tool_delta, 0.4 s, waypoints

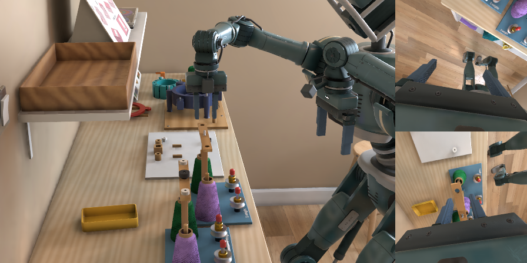R 21 575 1603, -1 100 0, 99 1 12, 39. L 314 529 1295, 0 100 0, -27 0 96, 110. Base. Camera 830, 0 36 93, 100 0 0

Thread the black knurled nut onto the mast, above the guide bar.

R639522537500500486501 L500500500 B500500500
